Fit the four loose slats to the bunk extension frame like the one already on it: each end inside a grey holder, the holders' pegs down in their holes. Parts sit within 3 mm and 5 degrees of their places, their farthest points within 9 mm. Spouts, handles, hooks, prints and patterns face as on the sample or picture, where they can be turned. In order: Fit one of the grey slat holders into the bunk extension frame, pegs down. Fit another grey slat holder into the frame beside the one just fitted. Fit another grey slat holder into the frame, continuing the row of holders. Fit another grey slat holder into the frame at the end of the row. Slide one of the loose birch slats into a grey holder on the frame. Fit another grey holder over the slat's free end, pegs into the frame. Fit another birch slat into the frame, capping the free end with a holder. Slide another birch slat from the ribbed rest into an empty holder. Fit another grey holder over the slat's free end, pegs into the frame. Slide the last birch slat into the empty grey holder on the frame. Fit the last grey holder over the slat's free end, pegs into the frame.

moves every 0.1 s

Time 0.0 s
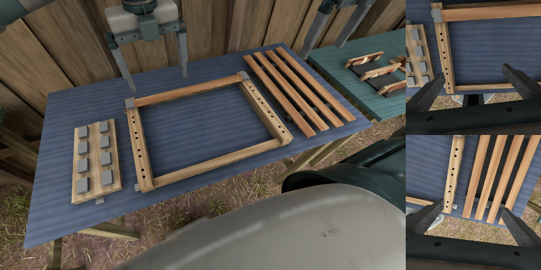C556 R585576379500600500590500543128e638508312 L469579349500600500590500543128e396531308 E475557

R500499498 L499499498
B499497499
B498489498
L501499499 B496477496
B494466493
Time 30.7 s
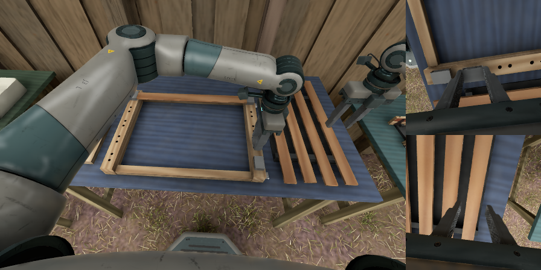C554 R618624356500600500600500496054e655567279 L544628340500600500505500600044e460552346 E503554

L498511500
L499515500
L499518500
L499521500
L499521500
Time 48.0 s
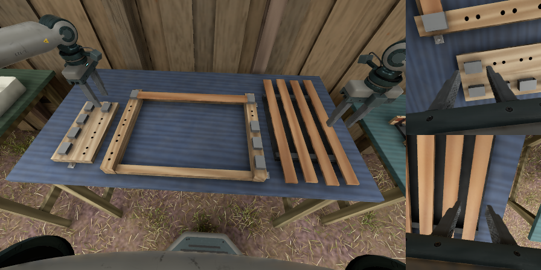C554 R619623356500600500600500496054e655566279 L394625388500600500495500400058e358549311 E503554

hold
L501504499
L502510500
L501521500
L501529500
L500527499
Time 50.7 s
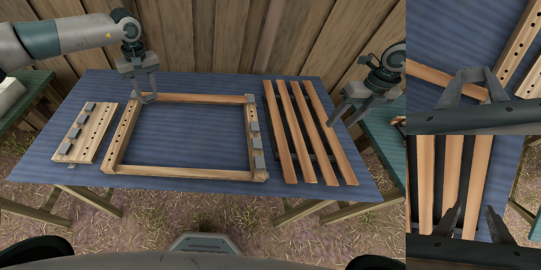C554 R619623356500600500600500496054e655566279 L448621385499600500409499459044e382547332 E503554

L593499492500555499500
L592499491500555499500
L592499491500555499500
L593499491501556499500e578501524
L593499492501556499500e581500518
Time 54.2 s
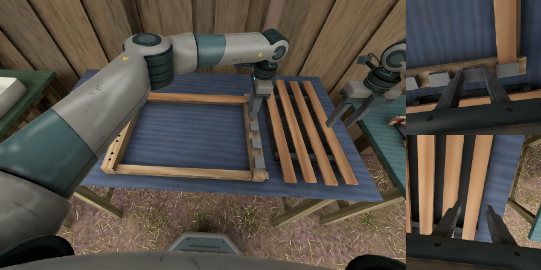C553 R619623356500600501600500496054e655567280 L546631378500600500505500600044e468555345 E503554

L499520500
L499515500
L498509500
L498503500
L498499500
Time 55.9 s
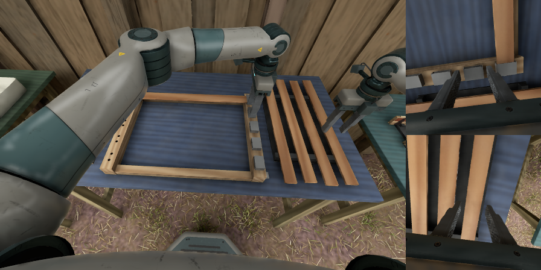C554 R619633355500600500600500496054e654570278 L545626377500600500505500600058e465552345 E503554

R499521499 L461482491
R499511499500500500460 L446491487
R499503499500500500460 L429497484
R499500499500500500462 L418500481
L411502479
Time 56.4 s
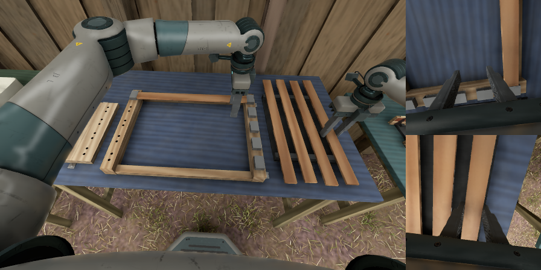C554 R619638355500600500600500495037e654572278 L523622372500600501505499600058e440549348 E503554

L409502479
L408502478
L407502478
L407503478
L406503478e415498468
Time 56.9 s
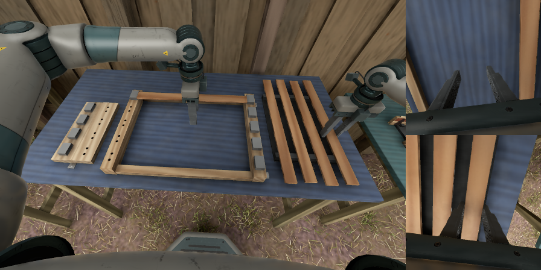C554 R619638356500600500600500495037e654572278 L486623364501600501505499600058e403549342 E503554

L407503478
L407502478
L407502478
L407502478
L407503478e430500437
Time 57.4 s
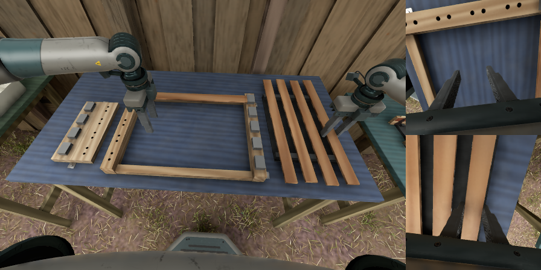C554 R619638356500600500600500495037e655572278 L448623355501600501505499600058e369548322 E503554

L408502478e437498434
L408502478e441497429
L408502478
L408502479
L409502479
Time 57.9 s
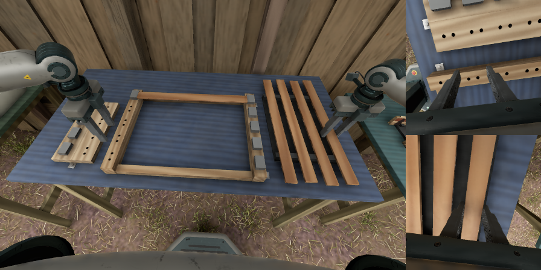C554 R619638356500600500600500495037e655572278 L410625346501600500505500600058e345548292 E503554

L412502479
L418502480
L430501483
L443500486
L461500490
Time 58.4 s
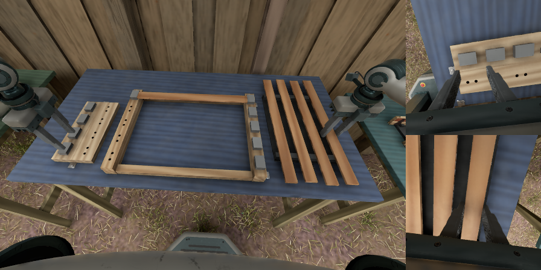C554 R619638356500600500600500495037e655572279 L378626339501600500505500600058e335549266 E503554

L476500494
L488500497
hold
L498499499
hold
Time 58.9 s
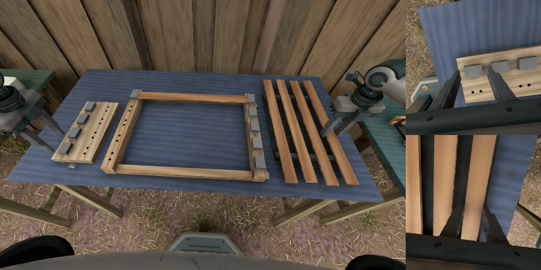C554 R619638356500600500600500495037e655572279 L372626337500600500505500600058e334549261 E503554

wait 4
L502499499
hold
L502499499
hold
hold
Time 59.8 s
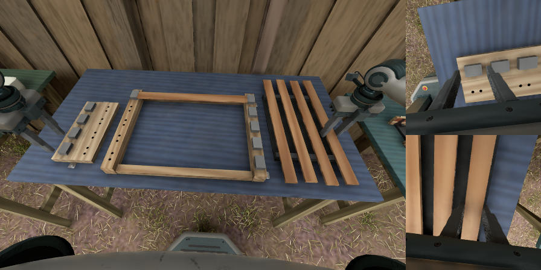C554 R619638356500600500600500495037e655572279 L372626337500600500505500600058e334549262 E503554

hold
R500494500 L501504499
R499486499 L502510498
R496471499500499500500 L502521498
R491459497500498500500 L501529498
R480460495501494500500 L500527498
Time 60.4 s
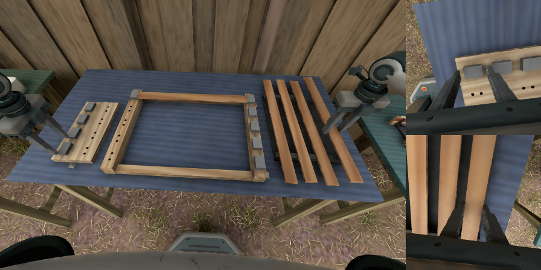C554 R618631356500600500600500496037e655570279 L373632337500600500505500600058e334550262 E503554

R467470491501490500500 L500519499500500500460
R449483487500483501500 L500510499500500500460
R435492484500477501500e487504524 L500504499500500500460
R423497482500471501500 L500503499500500500490
R416498480500468501500 L500503499500500500490
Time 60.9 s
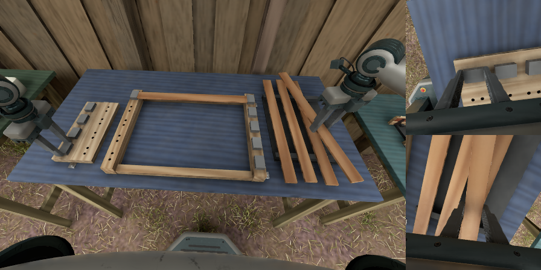C554 R597624351500600500598500521037e651570287 L372636337500600500505500600044e334551263 E503554

R412498479500466501500 L500503499500500500490
R411498478500465501500e466507548
R411499478500465501500e460503552
R411499478501465501500e457494554
R411499478501465501500e450493556
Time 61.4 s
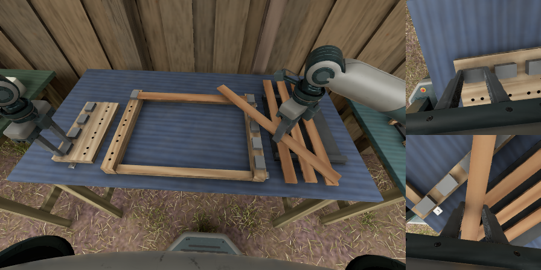C554 R561624342499600500576500565037e636573306 L373636337500600500505500600044e334551263 E503554

R412498478501465501500e441495556 L500501499
R411498478500465502500e435496554 L500490499
R411498478500465502500e429490552 L501479499
R412498478501466502500e423490548 L504472498
R414498477501469501500e418493543 L511473496
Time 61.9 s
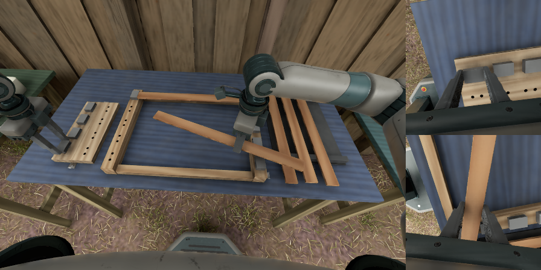C554 R525624333499600500535501594037e609569329 L373632337500600500505500600044e335550262 E503554

R417499478501474502500 L524482490
R421499480501479502500 L538490487
R433503483500486502500 L551496482e503499518
R447506486500491501500 L558498480e505498524
R465513490 L553498481
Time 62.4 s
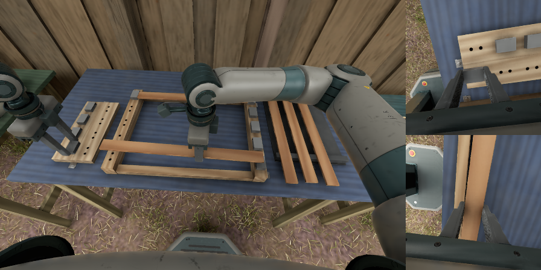C554 R494625325498600500506500600037e578570339 L389628332500600500505500600044e336549266 E503554

R479518493501498501500 L544498484
R490517496 L529499489
R496513498 L517499494
L507499497
hold
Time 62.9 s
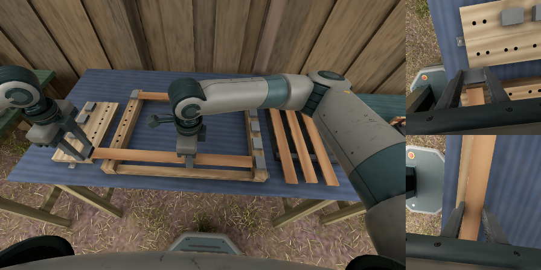C554 R488631324498600500505500600037e572574339 L400627328500600500505500600044e337549272 E503554

hold
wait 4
R502499499
hold
hold
hold
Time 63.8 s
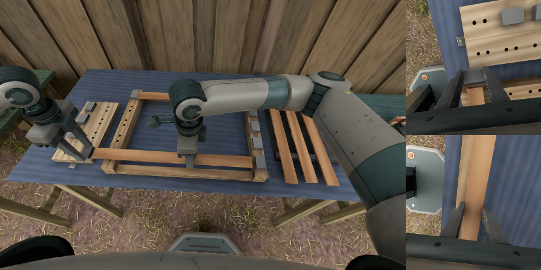C554 R489631324498600500505500600037e573574339 L400627328500600499505500600044e337549272 E503554

hold
R502499499
R504499499 L502498499
R508500499 L505498498
R513499499 L510497498
R516499499 L515497497
R516499498 L517497497
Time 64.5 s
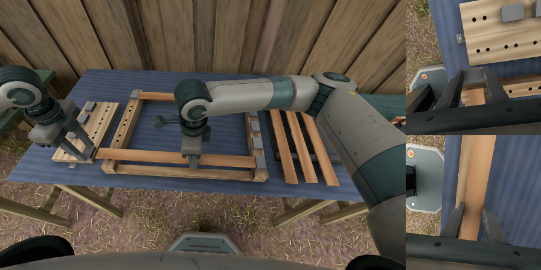C554 R492631324498600500505500600037e576574339 L403627328500600500505500600044e338549274 E503554

R512499498 L514497497
hold
hold
L502499499
L502499499
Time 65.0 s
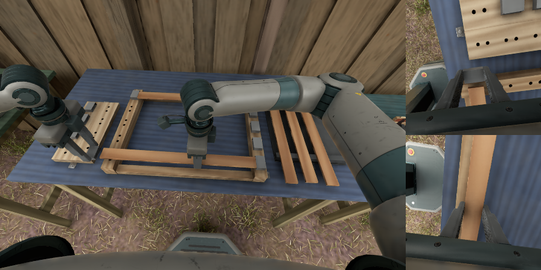C554 R495631324498600500505500600037e579574338 L406627327500600500505500600044e339549277 E503554

hold
hold
hold
L504498499
L507498499
L512498498
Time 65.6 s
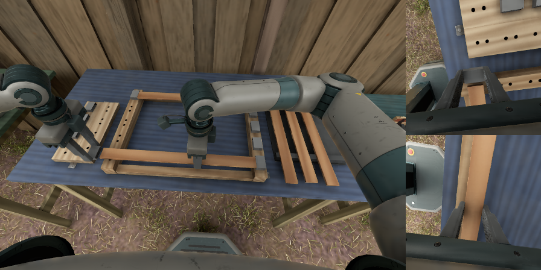C554 R495631324498600500505500600037e579574338 L407626327500600500505500600044e339549278 E503554

L516499498
L520499498501500500500
L521500498
L518499498
L516499498
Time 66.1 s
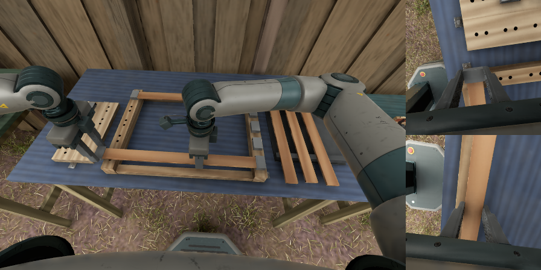C554 R496632323498600500505500600037e580574338 L413627327497600500504500600044e341550284 E503554

hold
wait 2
L508498499
hold
hold
R497499499500500501517 L511498498
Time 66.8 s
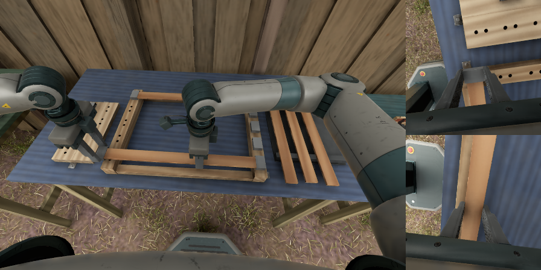C554 R496632324499600500505500600037e580574338 L413627327497600500504500600044e342550285 E503554

R498499499 L514498498
R499499499 L520499498
L521500498e508498517
R503499499 L525499498
R504496500500500501500 L527498497
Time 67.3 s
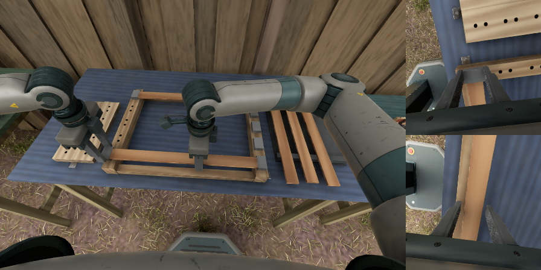C554 R496631323498600500505500600054e581574338 L419627327498600500504500600044e346550290 E503554

R506485501 L521498497
R511473505 L515498498
R523471514500500500500 L512498498
R539476524 L509498499
R556486535500500499500 L504497500
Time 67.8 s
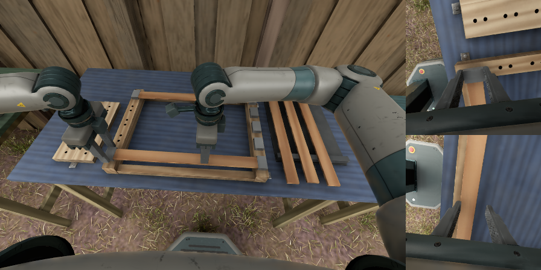C554 R503623328498600500505500600054e588568338 L421627327497600500504500600044e348550293 E503554

R568494543500500499470 L499497500
R575499549 L498497500
R576501550
R574501550
R569501546501500499500
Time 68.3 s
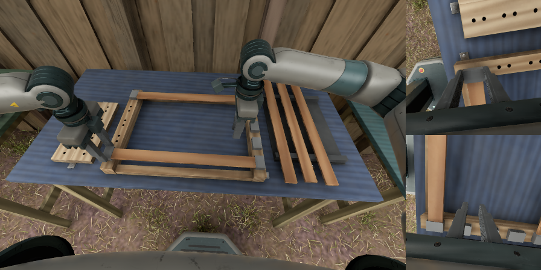C554 R530622348498600499505501600024e612565328 L419627327499600500504500600044e344550289 E503554

R557501537
R543500527501500498500
R525500516
R513499508
hold
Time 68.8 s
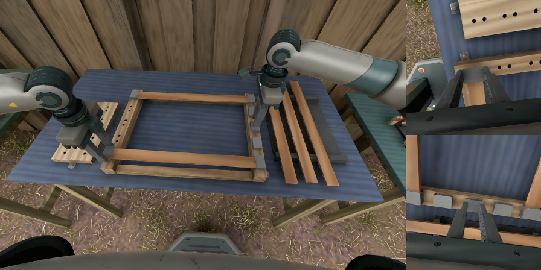C554 R546623359500600500505500600024e622563321 L419627327500600500505500600044e343550289 E503554

hold
hold
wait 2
R499500499
hold
hold
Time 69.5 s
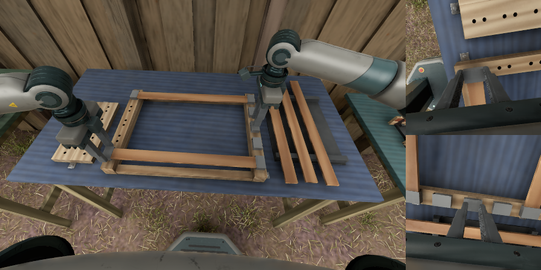C554 R546623359500600500505500600024e622563322 L419627327500600500505500600044e343550289 E503554

R500499498
hold
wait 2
L500501499
L500505499
L501511499
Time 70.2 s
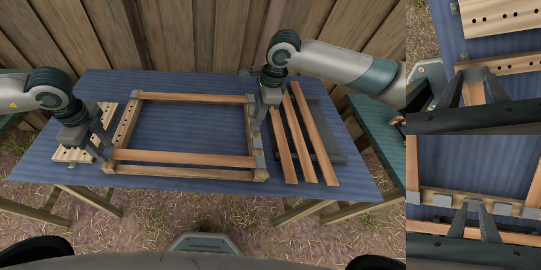C554 R546623359500600500505500600024e622563322 L419627327500600500505500600044e343550289 E503554

L501515499
L501517499
L501516499
L501517499
hold
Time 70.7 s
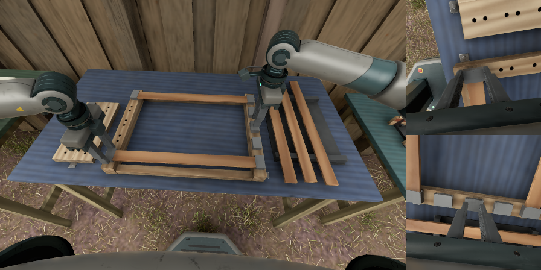C553 R546623359500600500505500600024e622564323 L419630328500600500505500600044e343552290 E503554

L501514499
L501510499
L501506499
L501502499
L501501499
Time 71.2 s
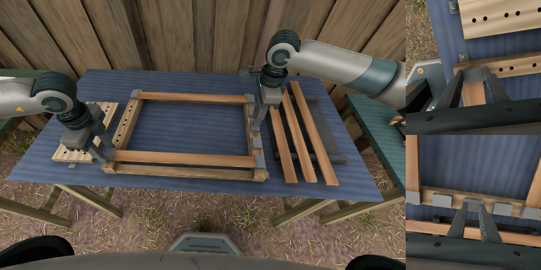C554 R546623359500600500505500600024e622563322 L419630327499600501505499600044e344551290 E503554

hold
hold
hold
hold
L501501498500500500514
hold
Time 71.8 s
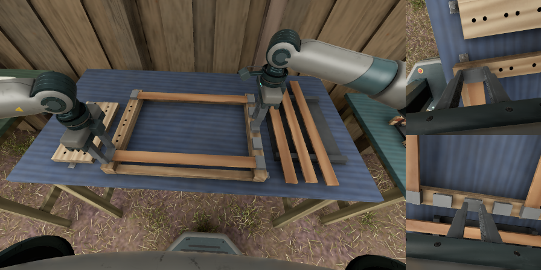C554 R546623359500600500505500600024e622563322 L419630327500600500505500600052e344551289 E503554

hold
L501499499
R501500499 L501497499
R501502499 L500490500
R500506499 L498482501
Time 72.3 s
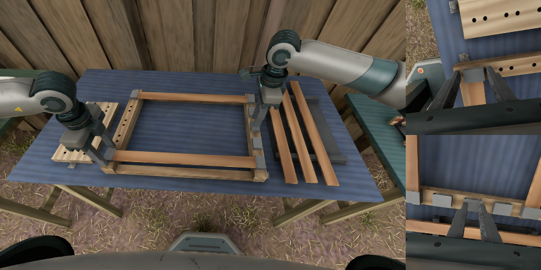C554 R546623359500600500505500600024e622563321 L419629327500600500505500600058e344551289 E503554

R500511499 L491477505
R500515499 L482477511
R501518499 L467485520
R501519499 L453494528e489496477
R501518499 L439502536e489497476
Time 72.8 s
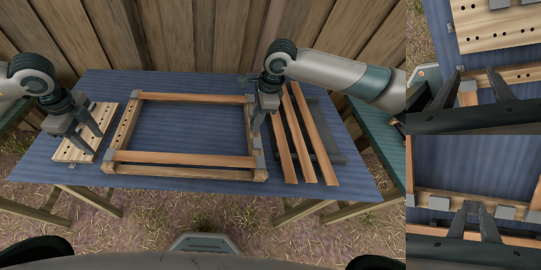C554 R546628359500600500505500600024e622566321 L407623334500600500505500600058e341549284 E503554

R501520499 L431505541e491498479
R501521499 L429507544
R501520499 L432506543
R502513499 L442505537
R502505499 L454504529
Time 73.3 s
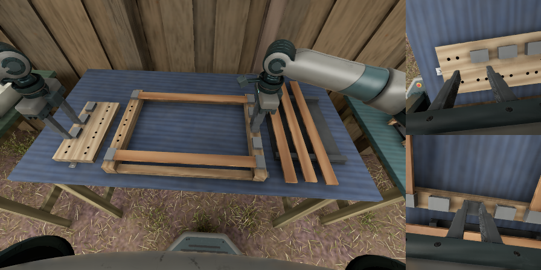C553 R547628360500600500505500600024e622567322 L380626351501600500504500600058e339549278 E503554

R502492499 L470502519
R502480499500500501530e502486501 L483500511
R503476499500502501500
R506480497501504500500
R512490496500509500500
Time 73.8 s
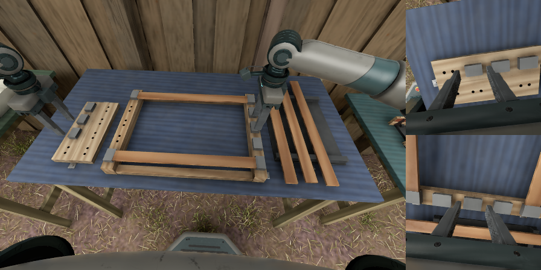C554 R548623359500600500507500600054e623563321 L373626354500600500505500600058e338549277 E503554

R520498497500516500500 L500499499500500500500
R531501497500524500500
R540503496500530500500 L501499500
R547503495500536500500
R550503495500539500500
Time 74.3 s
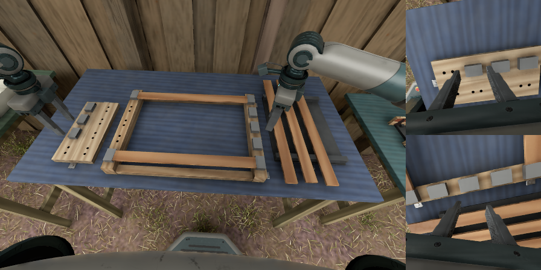C554 R562623358500600500544500590054e632563314 L373626354500600500505500600058e338549277 E503554

R552503495500541500500
R553503495500541500500
R554503494500542500500
R553503494500542500500
R553503494499541500500e524495468 L501499499
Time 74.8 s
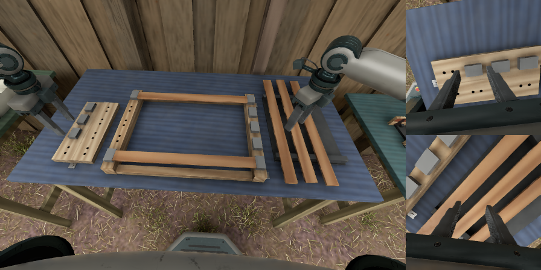C554 R583625356500600500587500549054e644563300 L373626354500600500505500600058e338549277 E503554

R551504494499540500500
R548503495500537500500
R542503496500533499500
R533502496500526499500
R524501497500519499500
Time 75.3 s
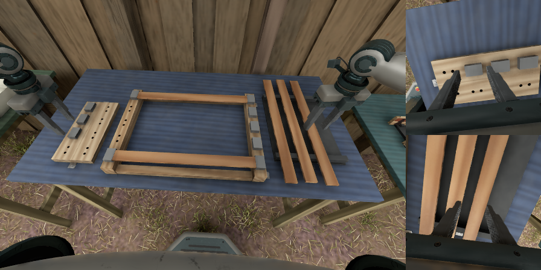C554 R600626355500600500600500503054e652561288 L373626354500600500505500600058e338549277 E503554

R515500498500511500500
R508500499500506500500
hold
hold
R500499499
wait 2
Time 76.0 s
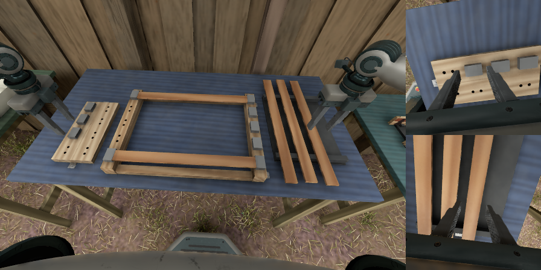C554 R603626355500600500600500495054e653561286 L373626354500600500505500600058e338549277 E503554

R501504499 L501504499
R501510500 L501510498
R501522500 L501521498
R501530500 L500528499
R501530499 L500527499
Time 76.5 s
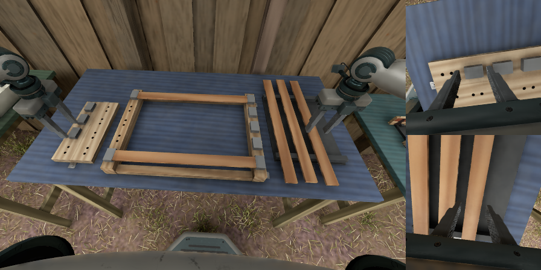C554 R603632355500600499600500495054e653563286 L373632354500600500505500600058e338550278 E503554

R501524499 L500519499
R500514499501500500500
hold
R500501499 L500500499
hold
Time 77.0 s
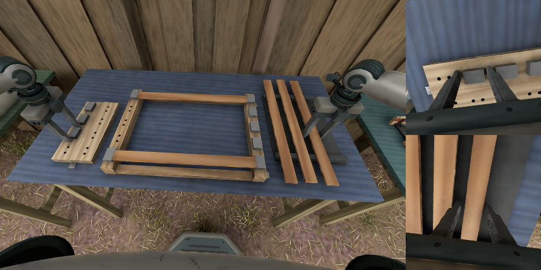C554 R603638355500600500600500495054e653566286 L373637354500600500505500600058e339552278 E503554

hold
R500499499500500500460 L500499499500500500460
R500499499500500500460 L500499499500500500460
R500499499500500500460 L500499499500500500460
R500499499500500500490 L501499499500500500490
R500499499500500500490 L501499499500500500490
R500499499500500500490 L501499499500500500490
L500499499
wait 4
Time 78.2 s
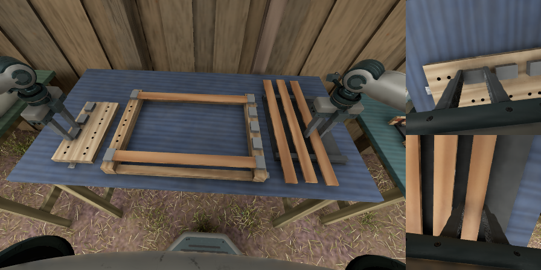C554 R603638355500600500600500495037e653566285 L373637354500600500505500600044e339552278 E503554

R501493499 L500489499
R500485499 L500479499
R497470499500499500500 L501472499
R492460498501497500500e498484508 L503472498
R480462497501493500500 L506480497
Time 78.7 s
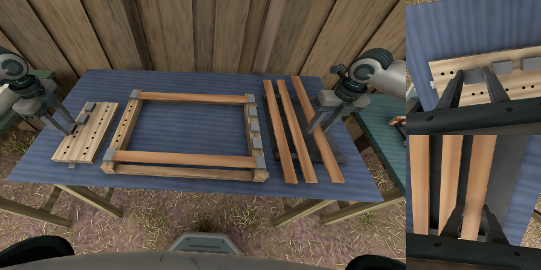C554 R602629355500600500600500497037e653563286 L374629354500600500504500600044e338550277 E503554

R466473496501488500500 L509489496
R448486494500480501500 L513495496
R434494493500473501500 L516498496
R422497492500466501500 L518499495e502497507
R416498491501462501500 L518499494
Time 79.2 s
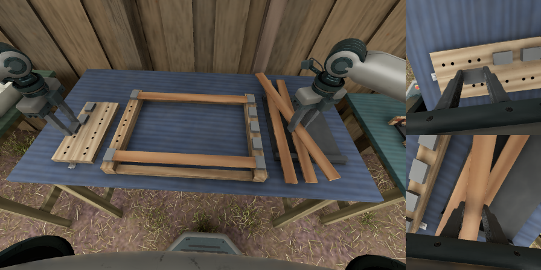C554 R578625352499600500595501531037e646563297 L379627353500600500505500600044e339550278 E503554

R412498490501460501500 L518499494
R411498489501459501500e449507554 L518499493
R410499489501458501500e444505554 L519499494
R411499490501458501500 L519499494
R411499490501458501500 L519499494
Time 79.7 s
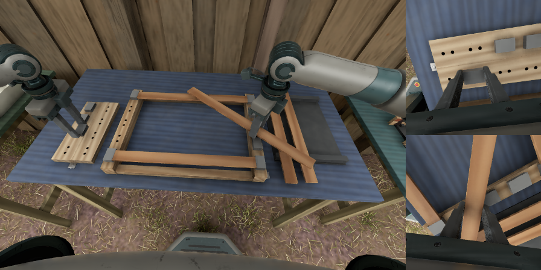C554 R541624348499600500561500579037e625566319 L387627350500600500505500600044e340549280 E503554

R411498490501459501500 L519498493
R411498489501462502500 L519498493
R413498490501465502500 L519498493
R418498490501472502500 L519499494
R425499491501478501500 L520499494
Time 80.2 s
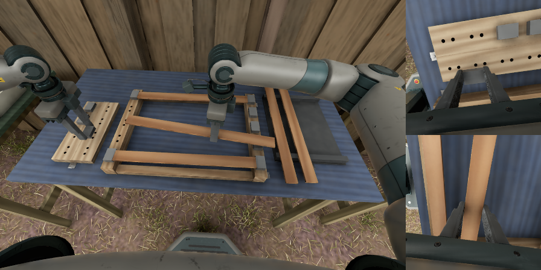C554 R506624344498600500514501599037e594567336 L395627348500600500505500600044e341549282 E503554

R439504493501486501500 L519499494
R454509494501492501500 L518499494
R471516496 L514499495
R484519497 L511498496
R494516499 L507498497
